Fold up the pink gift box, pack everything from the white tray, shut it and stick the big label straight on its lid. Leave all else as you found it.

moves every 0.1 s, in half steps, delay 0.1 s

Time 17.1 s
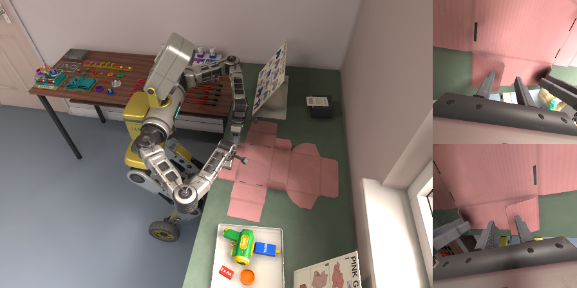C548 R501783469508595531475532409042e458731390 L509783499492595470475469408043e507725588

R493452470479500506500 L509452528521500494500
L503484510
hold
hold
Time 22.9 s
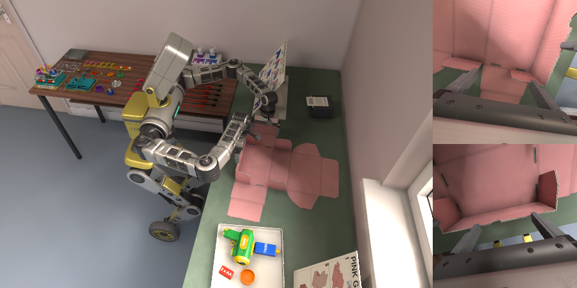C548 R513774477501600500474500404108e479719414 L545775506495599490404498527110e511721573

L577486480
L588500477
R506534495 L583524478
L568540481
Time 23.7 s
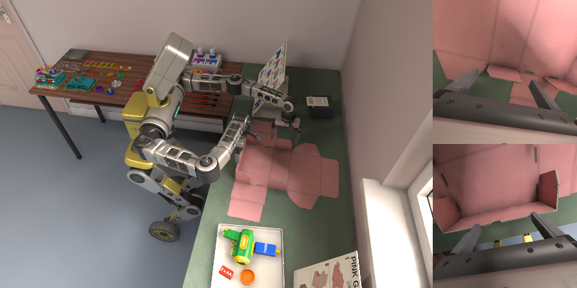C548 R513774477500600500474500404108e479719414 L569779500497599490404500527110e511725545

hold
hold
hold
L507506500
hold
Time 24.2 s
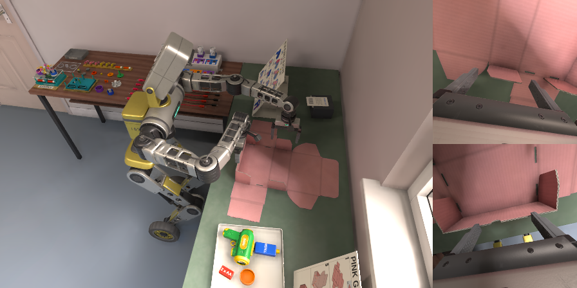C548 R513774477500600500474500404108e479719414 L569780500498599490404500527110e511725545

hold
hold
L498532501
L494558502
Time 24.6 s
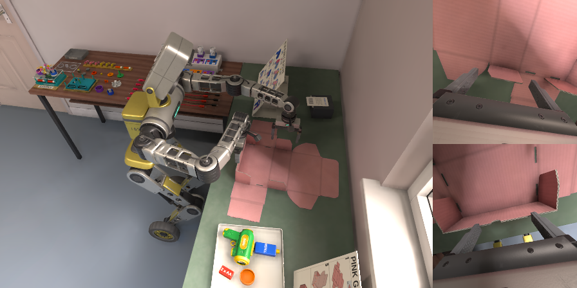C548 R513774477500600500474500404108e479719414 L570780500498599490404500527110e511726544

L484548505
L475516506
Re505512506 L474494509e506484548
L476482508
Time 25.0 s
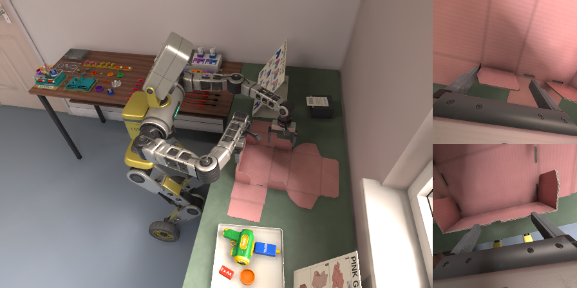C548 R513774477500600500474500404108e479719414 L566787501498599490404501527110e512729552

L470476507
L464472509
L457474512
L452478513
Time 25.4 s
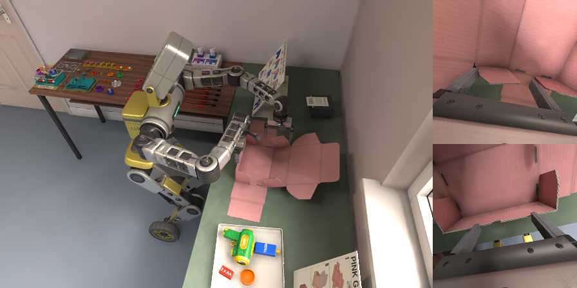C548 R513774477500600500474500404108e479719414 L560780502500599489404503526110e513724561

L448484514
L448492514
L457498512504502512500
L464504509504502515488
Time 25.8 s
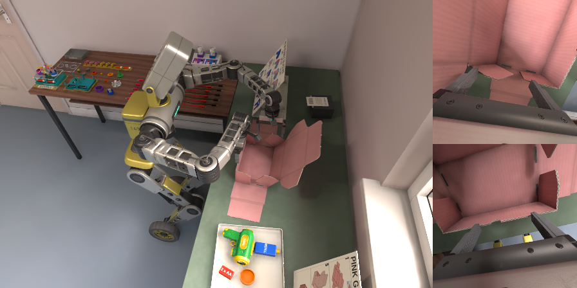C548 R513774477500600500474500404108e479719414 L550775505500599489404503526110e512721571

L464510509504500512500e497494512
L463518510504500509483
L467528509501500504500
L474532509500502500500
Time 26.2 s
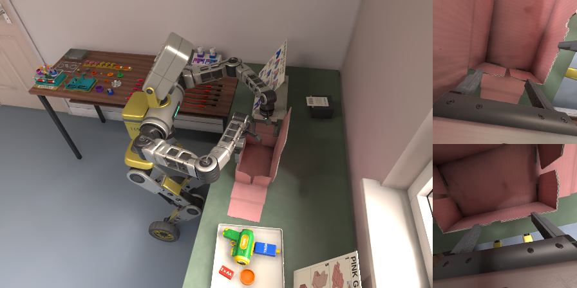C548 R513774477500600500474500403108e479720414 L543774507496599490403499526091e511720574

L485530506
L491528504504502505500
hold
L494526505
R505528494494500502460 L494528505
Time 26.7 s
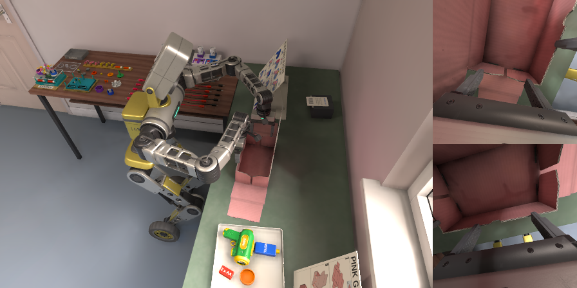C548 R513774477500600500474500403108e479720414 L542775507499599488404502526088e510720578

R500498487494500502460 L498534504
R497468472494502502460 L502542503
R496464441497502502460e471476461
R494482412498500501460e453488437
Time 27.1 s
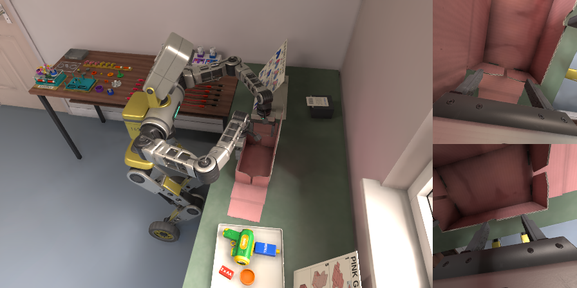C548 R512769473500600498473498404054e478718412 L542775507499599488404502526090e510720578

R496498394498500501461e442498429
R495500389 L498542504
R496502391 L498542504505500504497
R496506391
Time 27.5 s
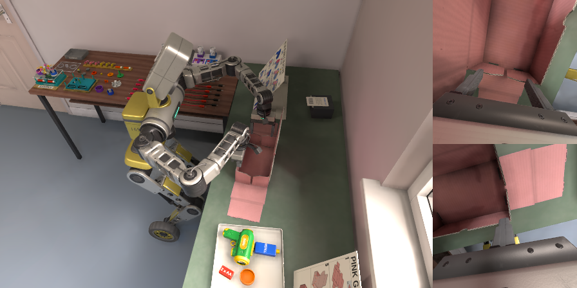C548 R510768451499600497473497404000e467717398 L542775507499599488404502526090e510720578

R498518394
R502532399
R506546404e448518467
R507554405e456516475
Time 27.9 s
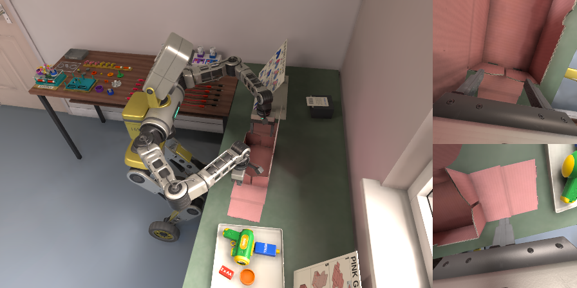C548 R509773429499600498473498404000e454721388 L541775507498599489404501526086e510720578

R507558405
R507560405
R506560408
R506558414
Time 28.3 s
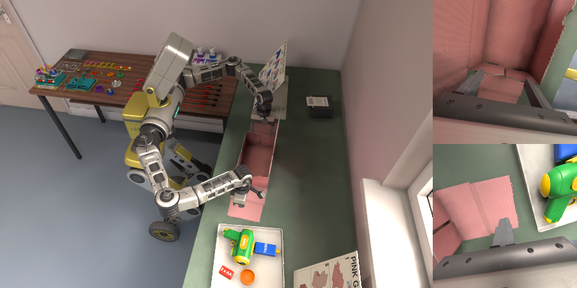C548 R510784408499600497473497404000e445725383 L541775507498599489404501526086e510720578

R505550446
R504542479
R504532499
R504524502
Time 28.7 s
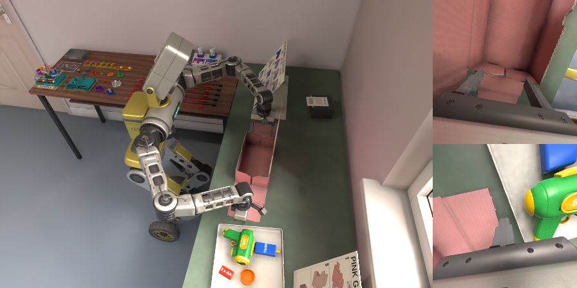C548 R510794399499600497473497404000e442729382 L541775507498599489404501526086e510720578

R505514506
R506506511
R506502515
R506500515
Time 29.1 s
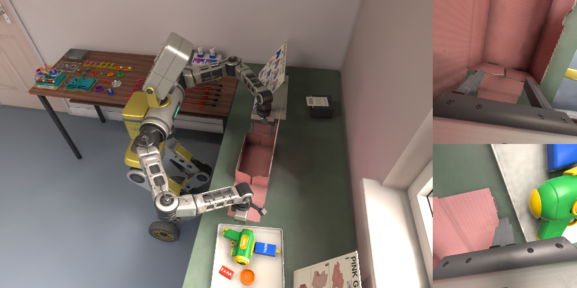C548 R511796400499600497473497404000e443730382 L541775507498599489404501526086e510720578

R506494515
R506482515
R509466518e506482501 L501542502
R510454523
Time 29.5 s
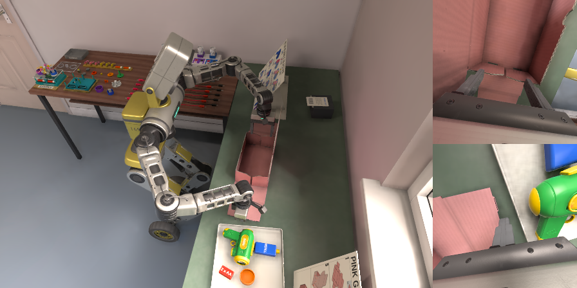C548 R511793400499600496472495404000e444729382 L541775507498599489404501526086e510720578

R509448526
R509448526504498499516
R510452527507498500500
R513460530510498497534
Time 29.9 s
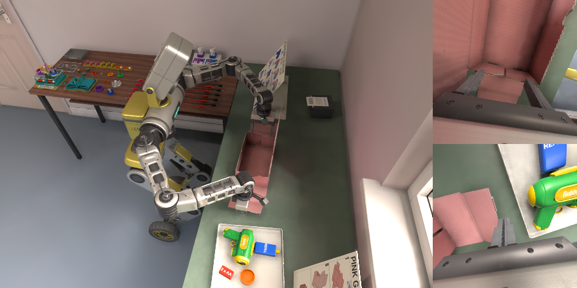C548 R512782403499600496472496404013e444725383 L541775507498599489404501526086e510720578

R513488538521498494500
R514518542530500493524
R516532548536500491500
R520534557537500490510
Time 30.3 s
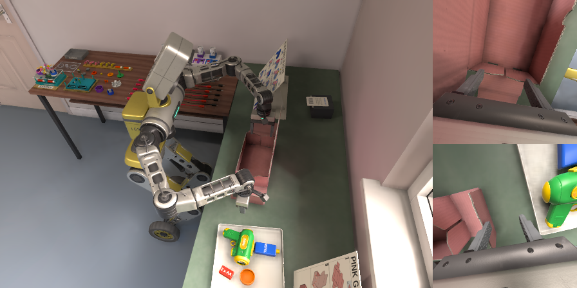C548 R514780411504599513473513404060e444725382 L541775507498599489404501526086e510720578

R518520551537500490500
R515502541536500491506
R514494539536500491500
R514496539536500491505e490512497
